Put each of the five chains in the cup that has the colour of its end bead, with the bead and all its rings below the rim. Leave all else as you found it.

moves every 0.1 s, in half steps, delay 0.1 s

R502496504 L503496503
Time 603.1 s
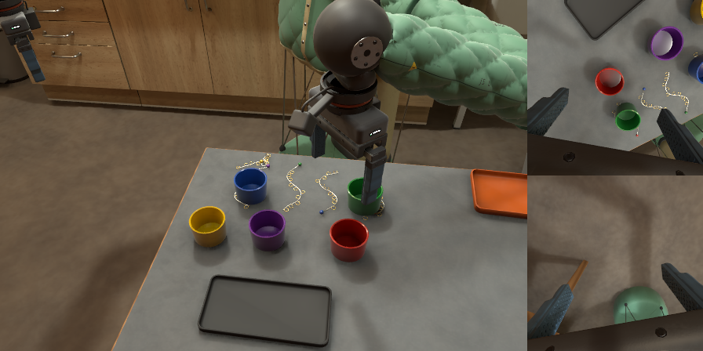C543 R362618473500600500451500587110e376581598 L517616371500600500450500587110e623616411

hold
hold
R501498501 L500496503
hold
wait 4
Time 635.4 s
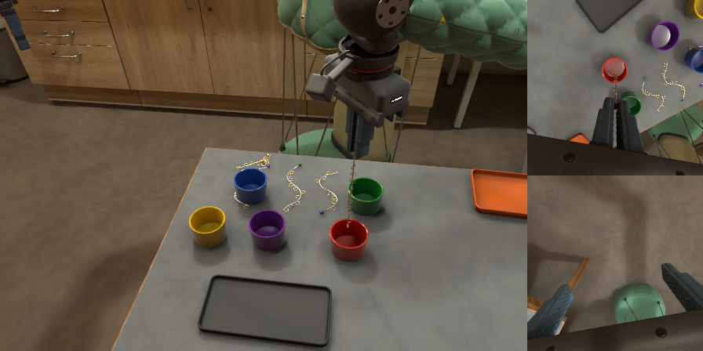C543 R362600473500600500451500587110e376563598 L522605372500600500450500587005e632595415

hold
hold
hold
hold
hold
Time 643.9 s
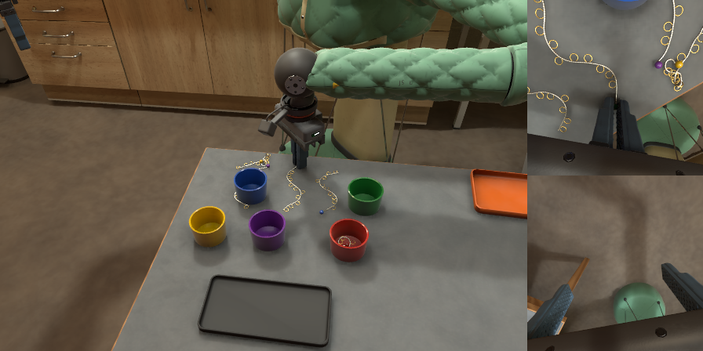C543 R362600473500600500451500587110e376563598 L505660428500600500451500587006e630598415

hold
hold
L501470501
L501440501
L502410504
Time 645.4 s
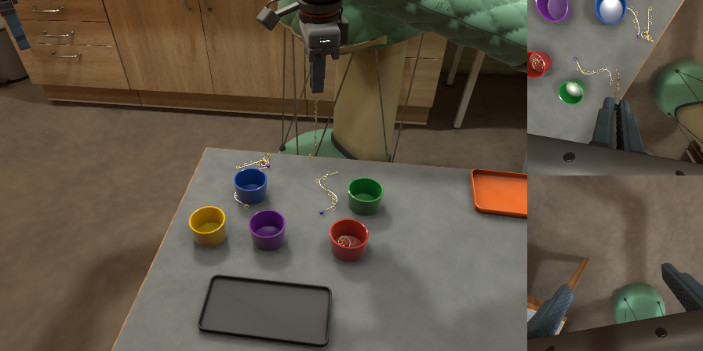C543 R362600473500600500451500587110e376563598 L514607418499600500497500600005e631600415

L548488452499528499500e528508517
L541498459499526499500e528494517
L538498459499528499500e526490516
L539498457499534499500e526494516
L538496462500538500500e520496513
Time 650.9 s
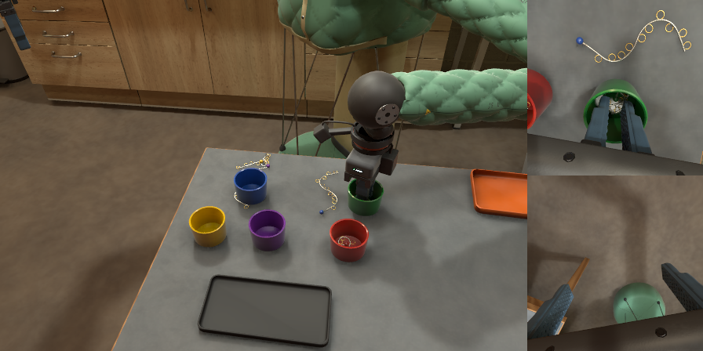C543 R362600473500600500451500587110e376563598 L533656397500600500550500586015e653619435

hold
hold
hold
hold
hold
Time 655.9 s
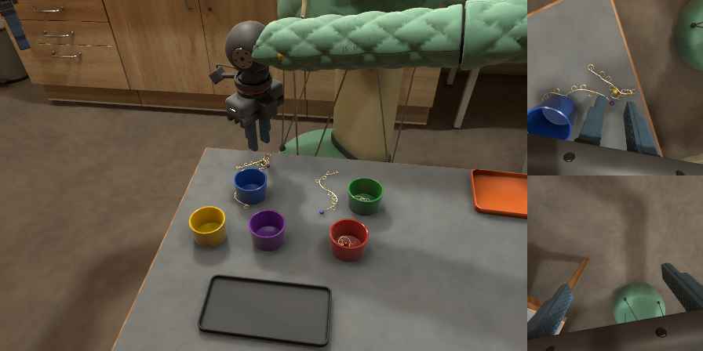C543 R362599473500600500451500587110e376563598 L484648431500600500571500570023e606574404

hold
hold
hold
hold
hold
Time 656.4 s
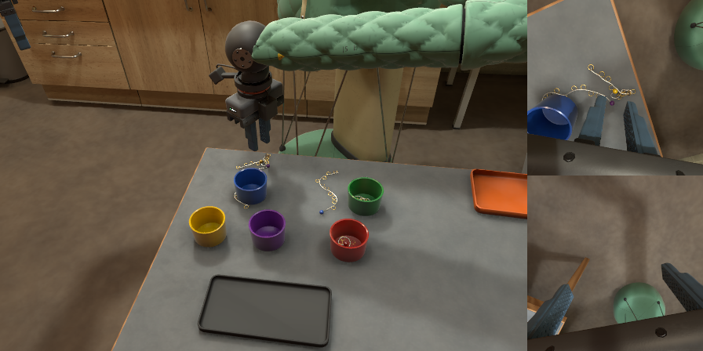C543 R362600473500600500451500587110e376563598 L484648431500600500571500570023e606574404

hold
hold
hold
hold
hold
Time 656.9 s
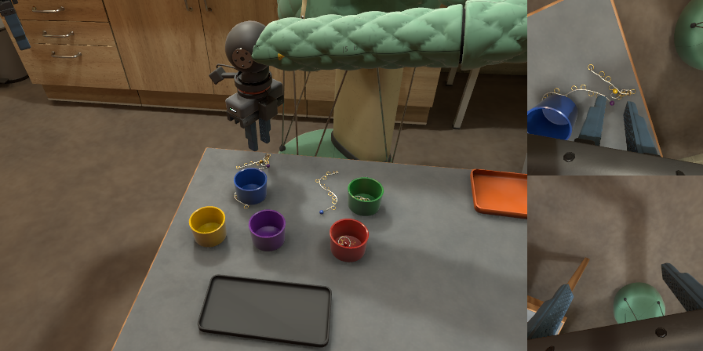C543 R362600473500600500451500587110e376563598 L484648431500600500571500570023e606574404

hold
hold
hold
hold
hold
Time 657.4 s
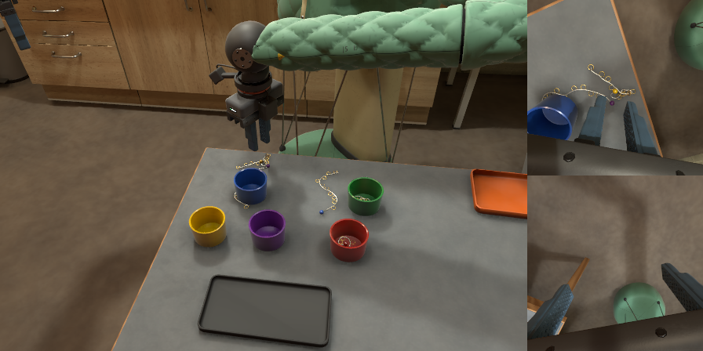C543 R362600473500600500451500587110e376563598 L484648431500600500571500570023e606574404

hold
hold
hold
hold
hold
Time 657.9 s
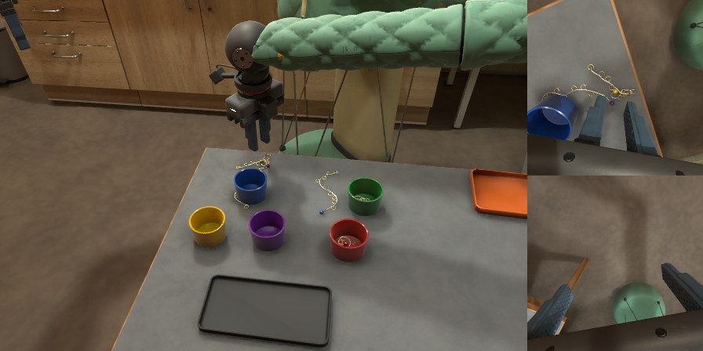C543 R362599473500600500451500587110e376563598 L484648431500600500571500570023e606574404

hold
hold
hold
hold
hold
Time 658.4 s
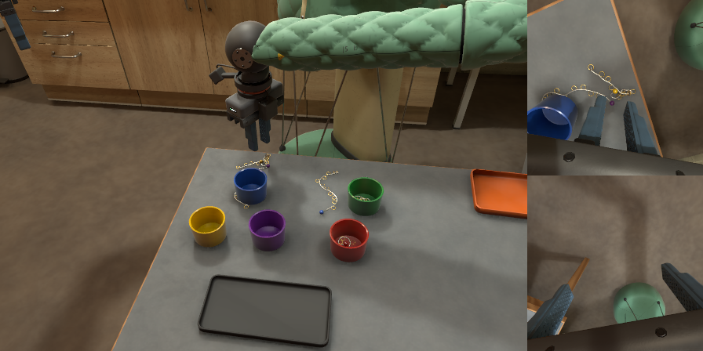C543 R362600473500600500451500587110e376563598 L484648431500600500571500570023e606574404

hold
hold
hold
hold
hold
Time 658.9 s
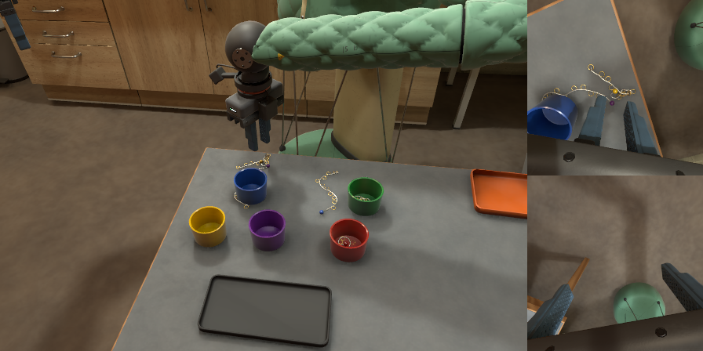C543 R362600473500600500451500587110e376563598 L484648431500600500571500570023e606574404

hold
hold
hold
hold
hold
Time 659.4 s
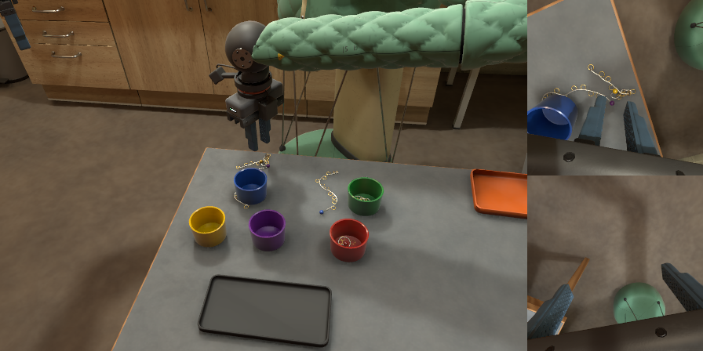C543 R362600473500600500451500587110e376563598 L484648431500600500571500570023e606574404

hold
hold
L499530504500490500493
L496560504500480500500
L496558504500478500500e463476493
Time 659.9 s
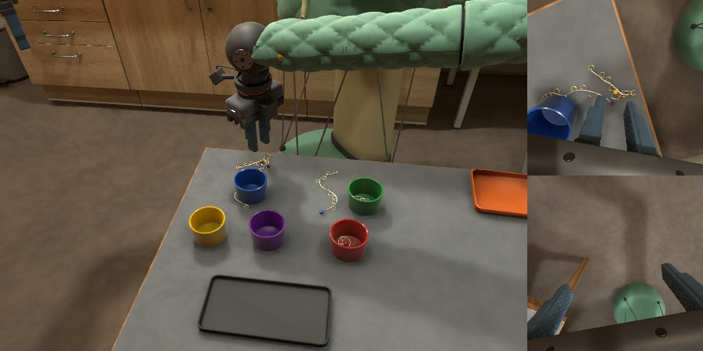C543 R362599473500600500451500587110e376563598 L484650432500600500569500572023e606573404

L499536504499478501500e472476495
L502514504499486501500
hold
L501496501
L501496501500500500483
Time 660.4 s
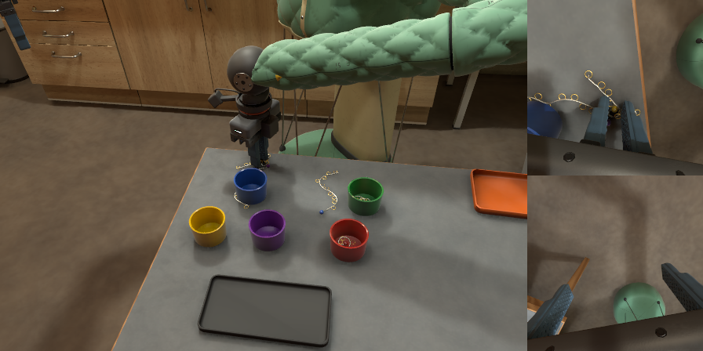C543 R362599473500600500451500587110e376563598 L484659432500600500558500581016e603571403

hold
hold
hold
hold
hold
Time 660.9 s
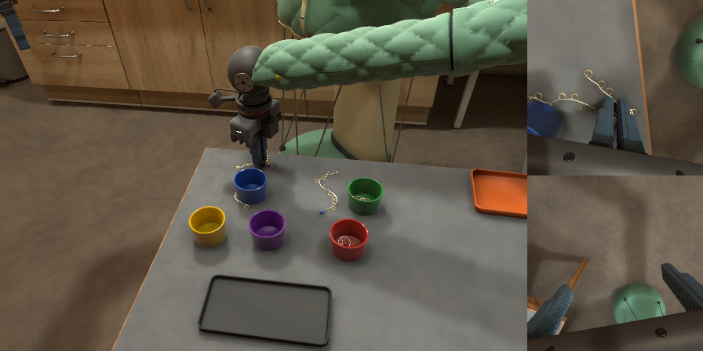C543 R362600473500600500451500587110e376563598 L484659432500600500558500581006e603571403

hold
hold
hold
hold
L501470501
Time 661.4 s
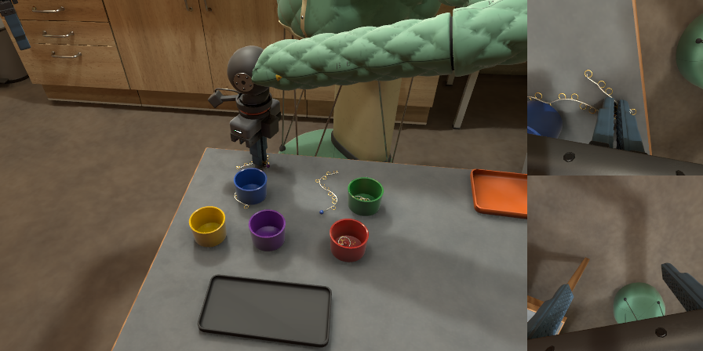C543 R362600473500600500451500587110e376563598 L484659432500600500558500581005e603571403

L501440501
L500408503
L500392503500496500500
L500384503500484500500e502480504
L500384500500472500500e496474504
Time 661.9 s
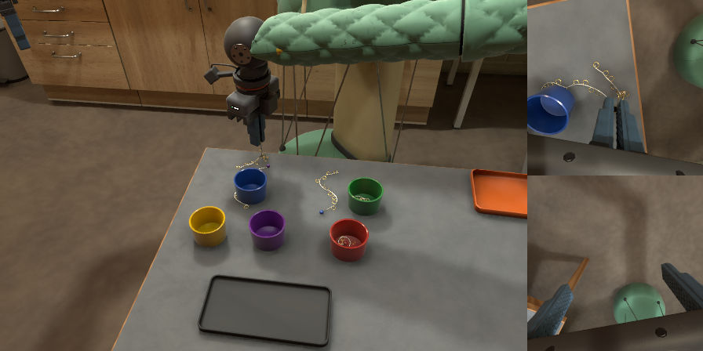C543 R362599473500600500451500587110e376563598 L484640432499600500556500583005e607569405

L495384487500466497500e490466502
L486392474500466497500
L479402461500464500500
L473410447500464500500
L468434432500464500500
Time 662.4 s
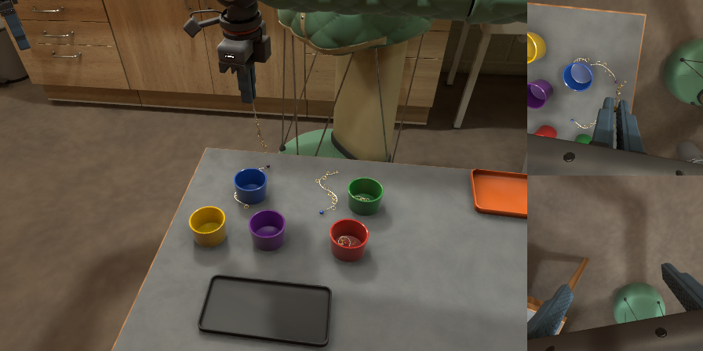C543 R362600473500600500451500587110e376563598 L481614426500600500531500595005e606562406

L460454417500464500500e456458497
L459478412499466501500e452466496
L456492412497466500500e447468495
L457498411497464500500
L456498412499464501500
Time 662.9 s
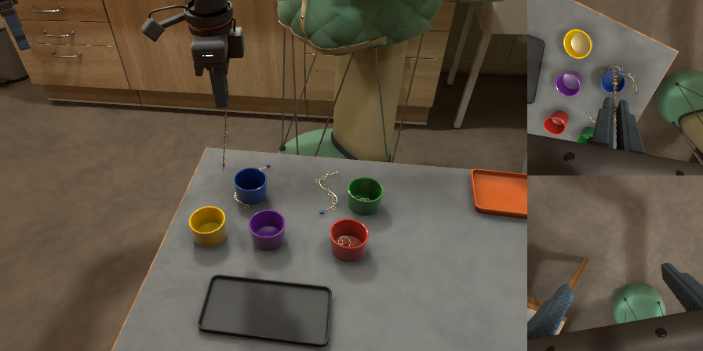C543 R362600473500600500451500587110e376563598 L471605405500600500500500600005e598553406

L463498425499464501500
L471498440497464500500
L478496453497464500500
L483496465499466501500
L491498481500480500500
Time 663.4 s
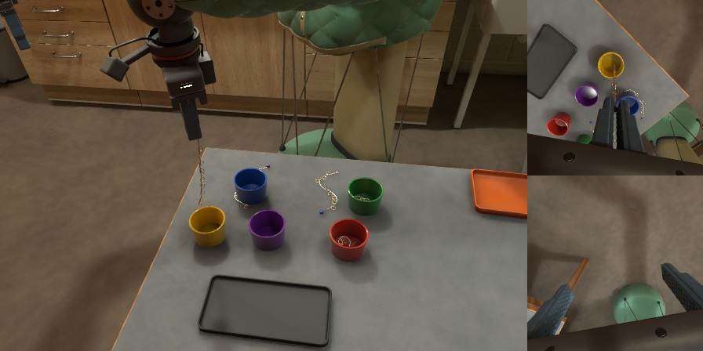C543 R362600473500600500451500587110e376563598 L462605386500600500467500594005e588546405

L498498496500492500500
hold
hold
hold
hold
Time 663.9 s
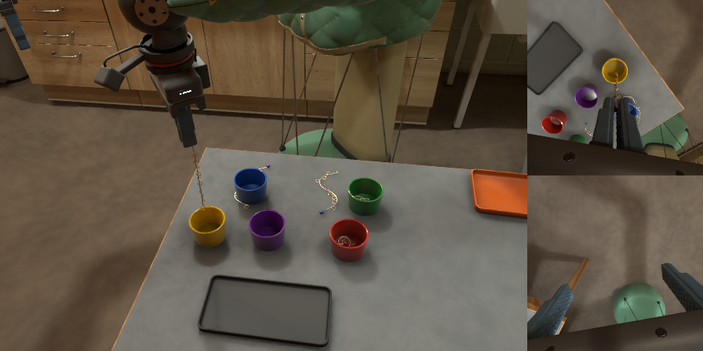C543 R362599473500600500451500587110e376563598 L461605383500600500458500591005e586545406

hold
hold
hold
hold
hold
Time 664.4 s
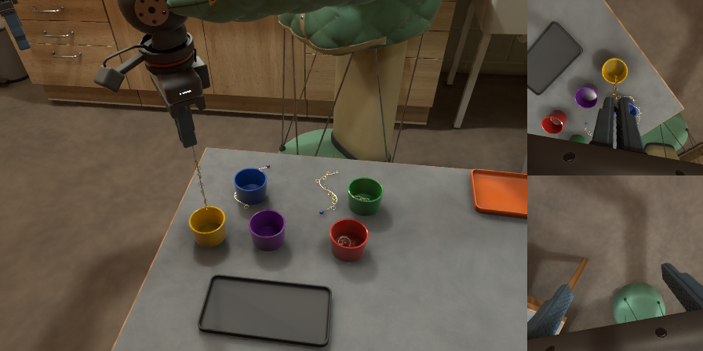C543 R362600473500600500451500587110e376563598 L461605383500600500458500591005e586545405

hold
hold
hold
hold
hold
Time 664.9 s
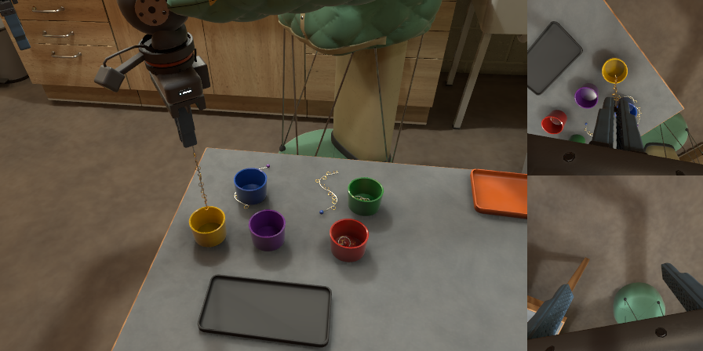C543 R362600473500600500451500587110e376563598 L461605383500600500458500591005e586545405

hold
hold
hold
hold
hold
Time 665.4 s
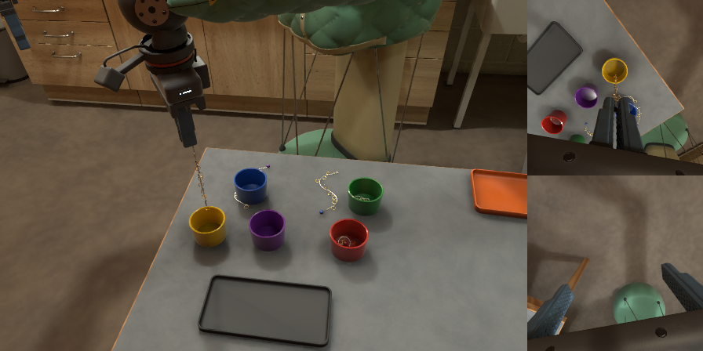C543 R362599473500600500451500587110e376563598 L461605383500600500458500591005e586545405

hold
hold
hold
hold
hold
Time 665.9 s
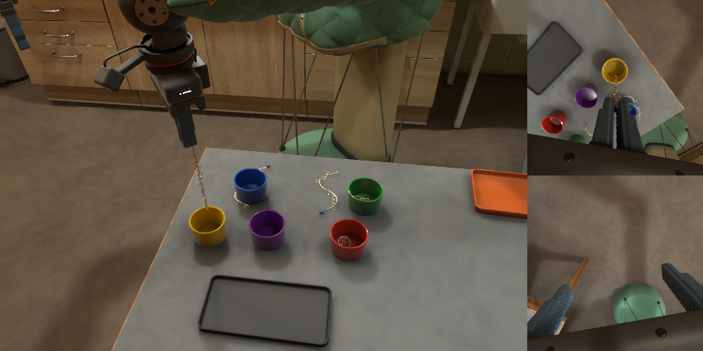C543 R362600473500600500451500587110e376563598 L461605383500600500458500591005e586545405

hold
hold
hold
hold
hold
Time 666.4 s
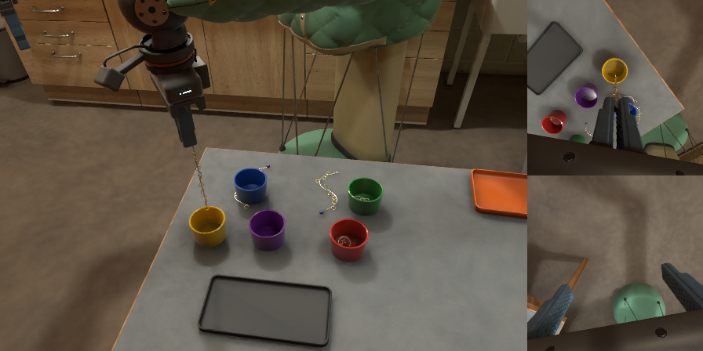C543 R362600473500600500451500587110e376563598 L461605383500600500458500591005e586545405

hold
hold
hold
hold
hold
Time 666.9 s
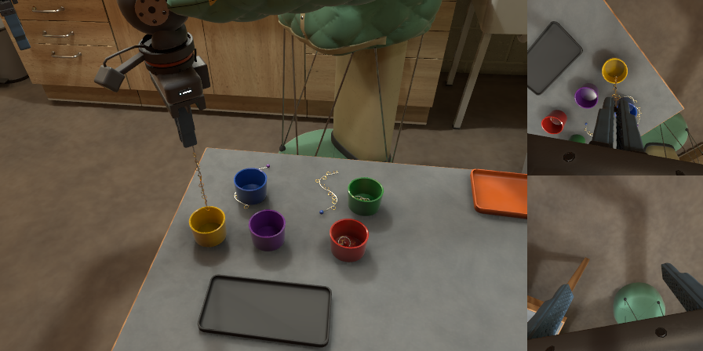C543 R362599473500600500451500587110e376563598 L461605383500600500458500591005e586545405

hold
hold
hold
hold
hold
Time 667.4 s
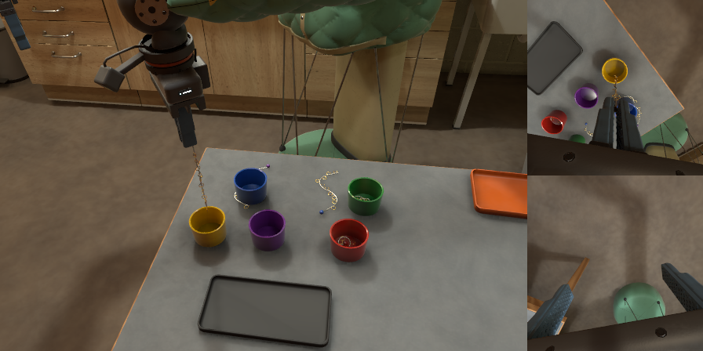C543 R362600473500600500451500587110e376563598 L461605383500600500458500591005e586545405

hold
hold
hold
hold
hold
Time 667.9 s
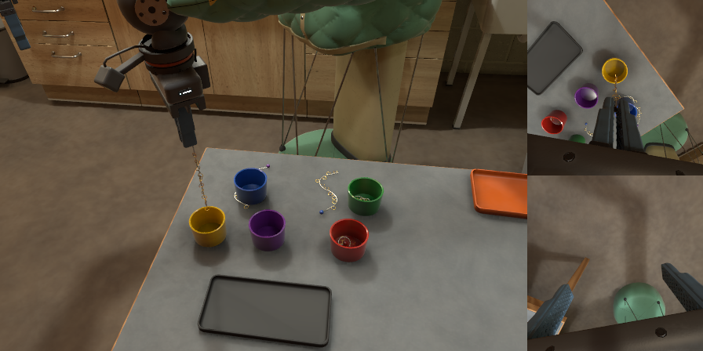C543 R362600473500600500451500587110e376563598 L461605383500600500458500591005e586545405

hold
hold
hold
hold
hold
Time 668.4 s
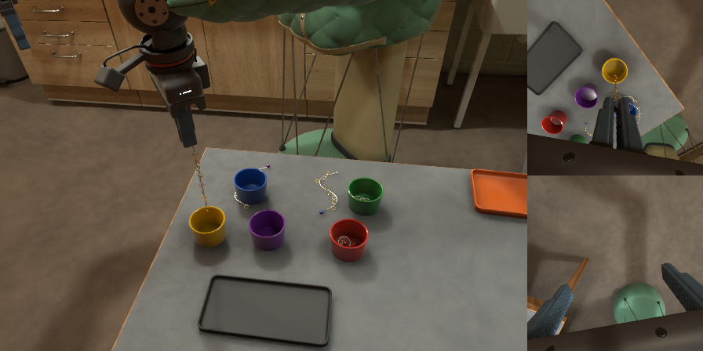C543 R362599473500600500451500587110e376563598 L461605383500600500458500591005e586545405

hold
hold
hold
hold
hold
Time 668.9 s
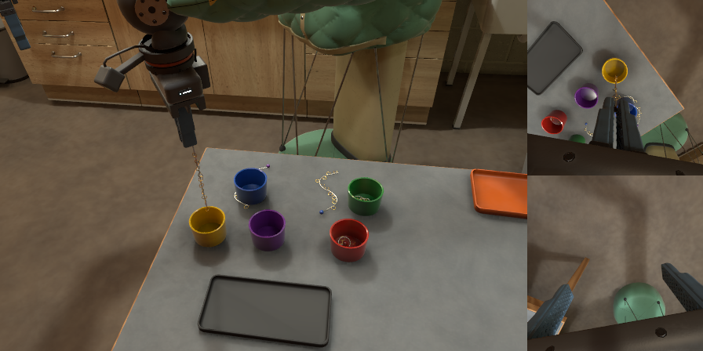C543 R362599473500600500451500587110e376563598 L461605383500600500458500591005e586545405

hold
hold
hold
hold
hold
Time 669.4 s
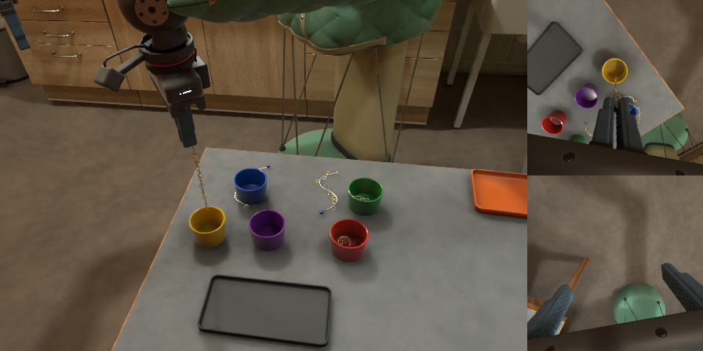C543 R362600473500600500451500587110e376563598 L461605383500600500458500591005e586545405

hold
hold
hold
L503500503
L503526503
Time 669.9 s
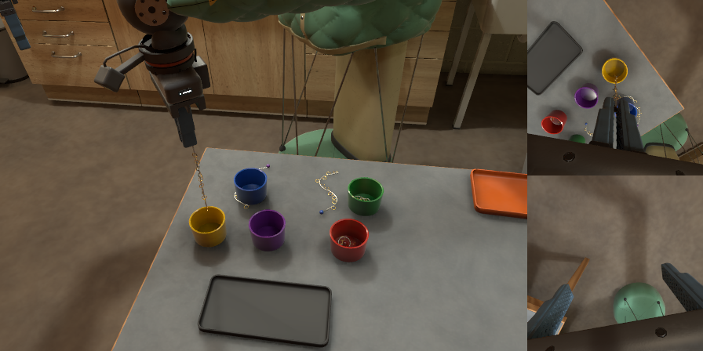C543 R362600473500600500451500587110e376563598 L461605383500600500458500591005e586545405

L503558503e483522489
L501584501e480530487
L501594501
L503600503
L502598504
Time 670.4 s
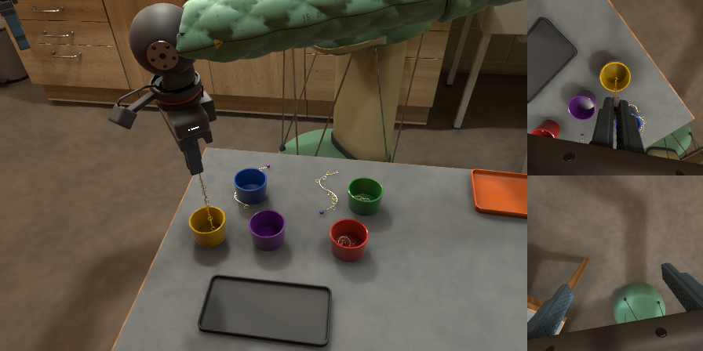C543 R362600473500600500451500587110e376562598 L461622383500600500458500591005e586551404

L502598504
L501594501e467528488
L501582501
L501568501
L500544503
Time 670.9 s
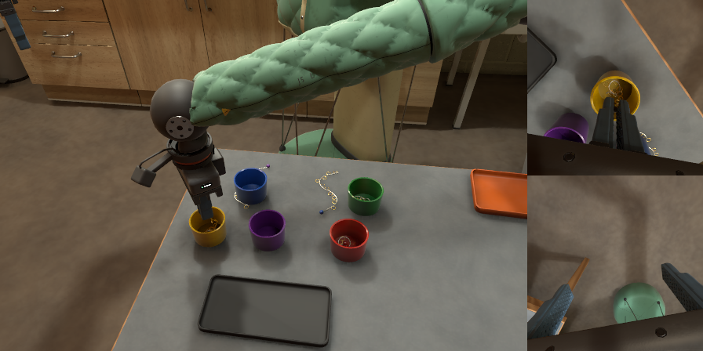C543 R362600473500600500451500587110e376563598 L461648383500600500458500591005e582557401

L502528504500500500510e467498497
L502512504e470490500
hold
hold
hold
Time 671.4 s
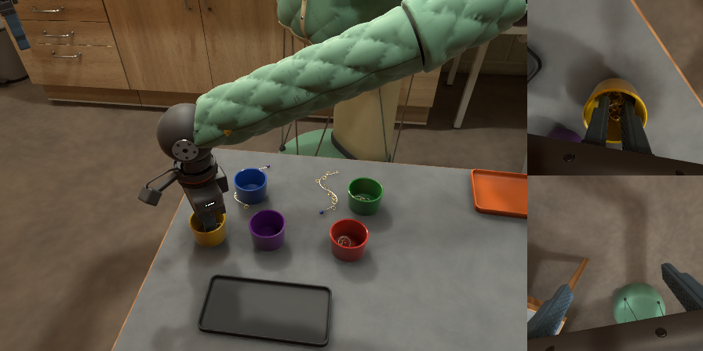C543 R362600473500600500451500587110e376563599 L461656383500600500458500591015e580557401

hold
hold
hold
hold
hold
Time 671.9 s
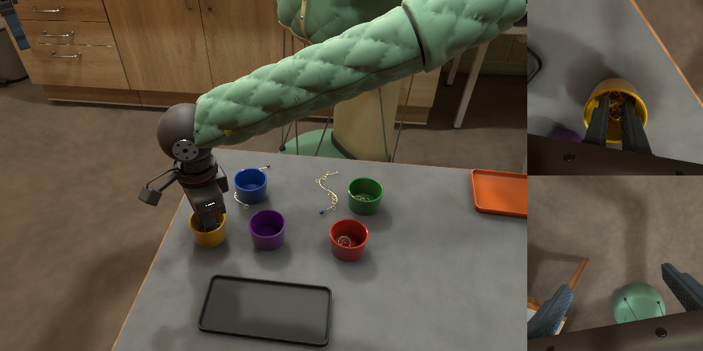C543 R362599473500600500451500587110e376563598 L461656383500600500458500591015e580557401

hold
L501454501
L505416507
L518416530
L535440557500498500508
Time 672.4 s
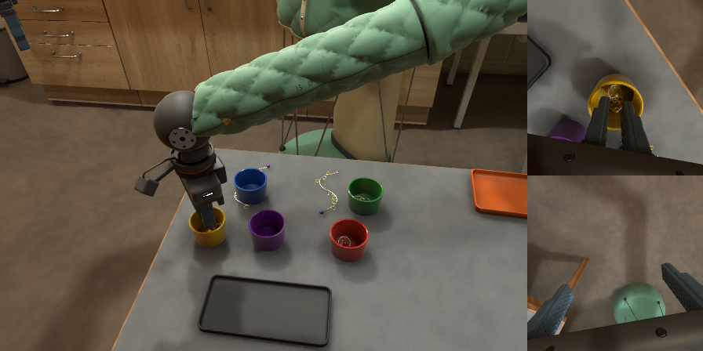C543 R362600473500600500451500587110e376563598 L461648383500600500458500591015e582555402

L547466573500496500500
L551484580500496500500e541520503
L551496583500496500500e540530501
L553500584500496500500e538532503
L553504584501496499500e533530503
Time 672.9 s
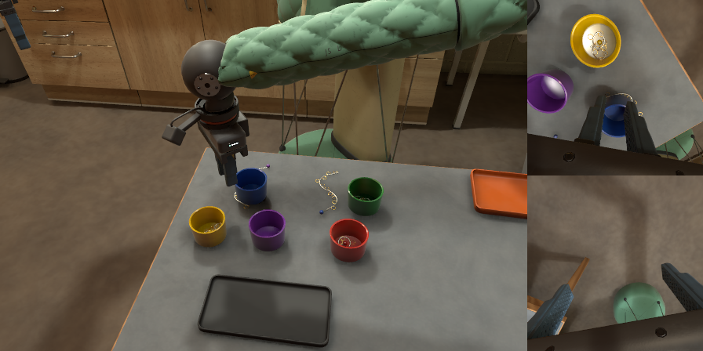C543 R362599473500600500451500587110e376563598 L472640401499600500456500590023e597559404

L551508586501496499500e533530503
L550516582500496500500e527532503
L550524579500496500500e524536503
L539528564501496499500e516524501
L527526544501496499500e504516498
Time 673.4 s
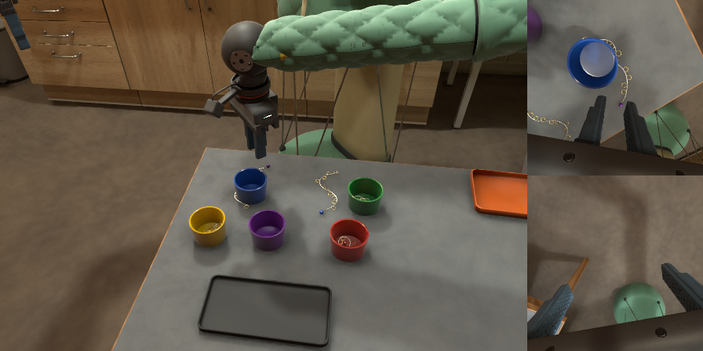C543 R362599473500600500451500587110e376563598 L485644422499600499452500588023e609571406

L514514524e497504497
L506502508e491490497
Le489488498
hold
hold
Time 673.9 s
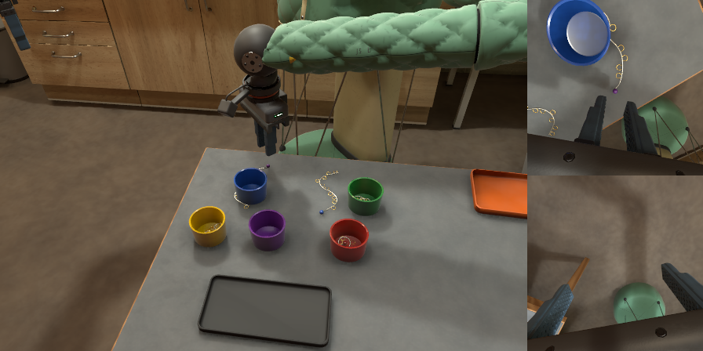C543 R362600473500600500451500587110e376563598 L488648428500600500451500587023e611574406

hold
hold
hold
hold
L503532503
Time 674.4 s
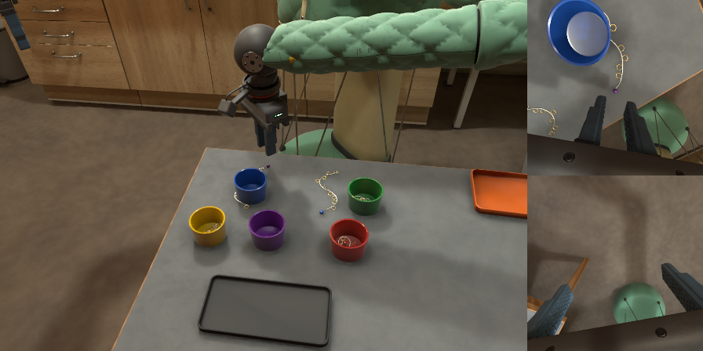C543 R362599473500600500451500587110e376563598 L488647428500600500451500587023e611574406

L503562503
L501560501
L500534503
L502516504
hold
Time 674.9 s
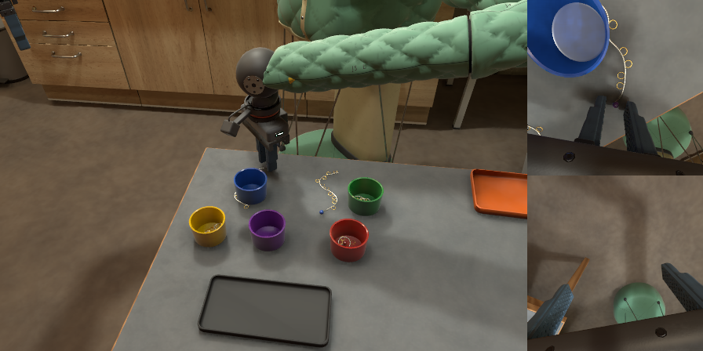C543 R362600473500600500451500587110e376563598 L488659427500600500451500587023e609574405

hold
L501496501500500500476
L501496501
hold
hold
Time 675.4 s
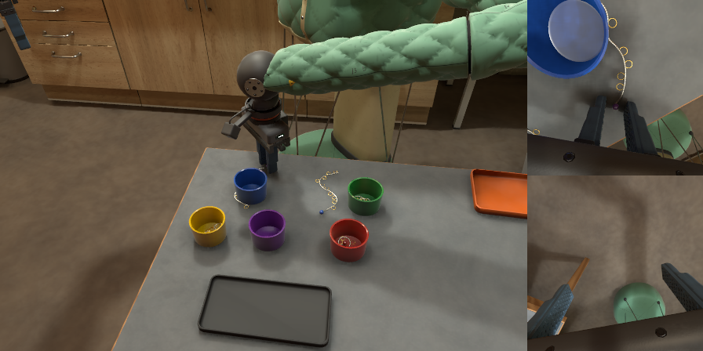C543 R362599473500600500451500587110e376563598 L488660428500600500451500587022e609574405

hold
hold
hold
hold
hold
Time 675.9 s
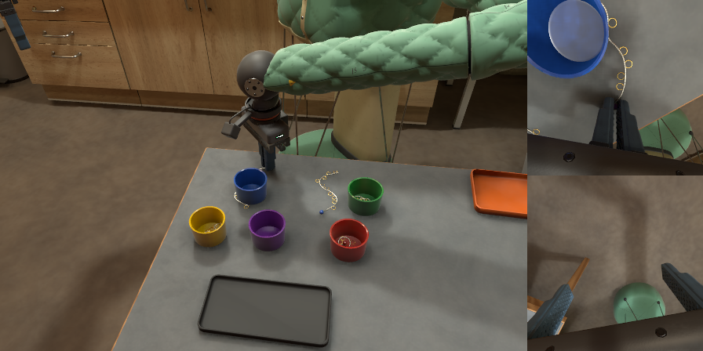C543 R362599473500600500451500587110e376563598 L488660428500600500451500587005e609574405

hold
L493474499
L479452494
L457432485e450442492
L440428477e432428491
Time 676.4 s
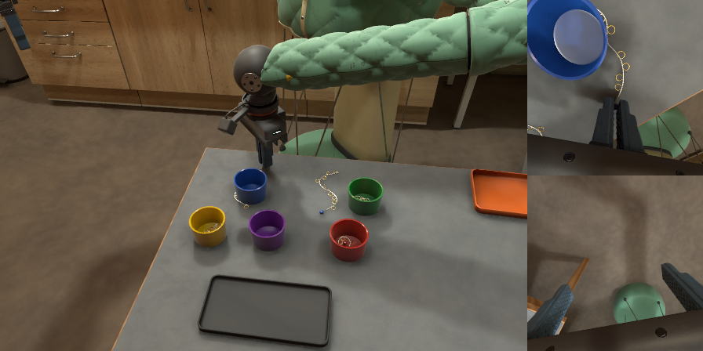C543 R362599473500600500451500587110e376563598 L486655427500600500451500587005e607571405

L433422476e426424494
L437416477e433430498
L457418485
L476422491499500501500
L491426497
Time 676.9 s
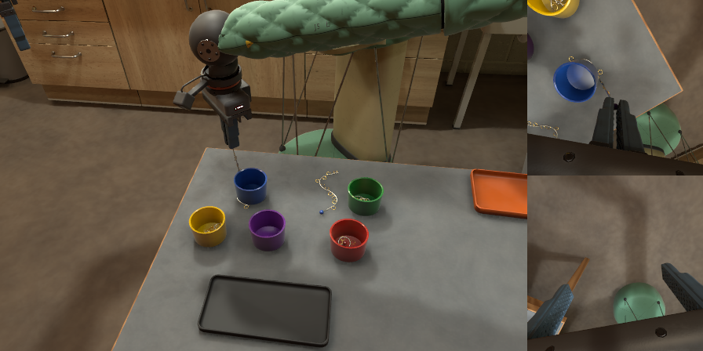C543 R362600473500600500451500587110e376563598 L471635420500600500451500587005e594555404

L499424501
L500428503e492480503
L500428503e492482503
L500430503
L503434503
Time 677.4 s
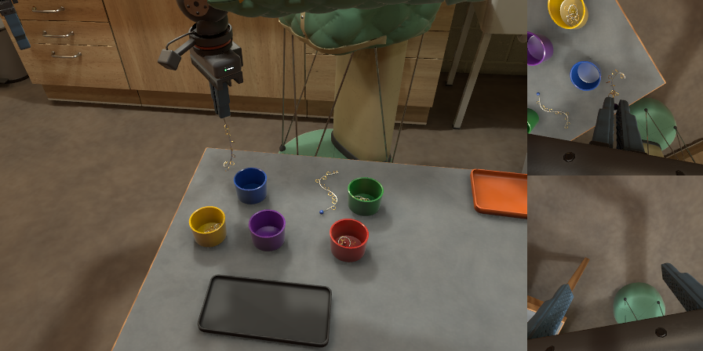C543 R362599473500600500451500587110e376562598 L470617420500600500451500587005e595550406

L501444501
L503458503
L500476503
L500490503
hold
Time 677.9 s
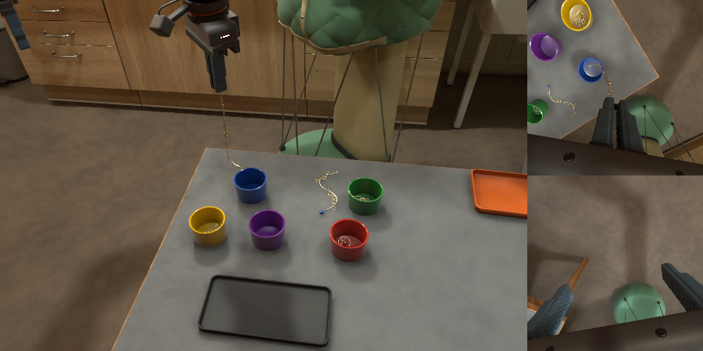C543 R362599473500600500451500587110e376563598 L470605420500600500451500587005e596546407

hold
hold
hold
L502496504
hold
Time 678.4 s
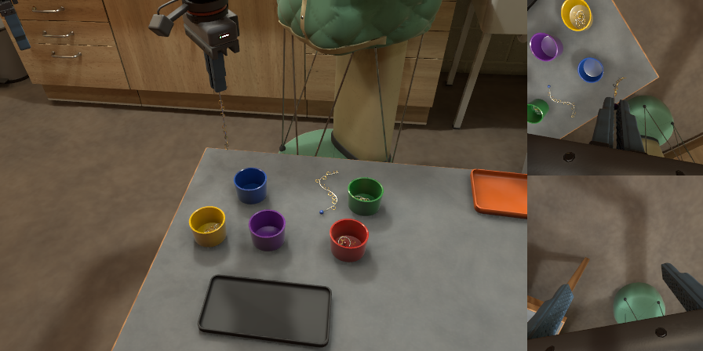C543 R362600473500600500451500587110e376563598 L470605420500600500451500587005e596546407

hold
hold
hold
hold
hold
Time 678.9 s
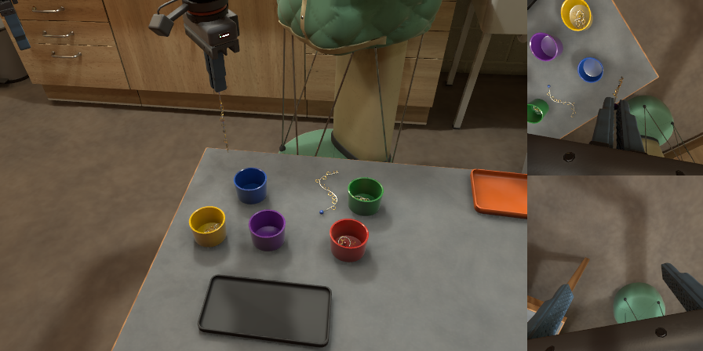C543 R362600473500600500451500587110e376563598 L470605420500600500451500587005e596546407

hold
hold
hold
hold
hold
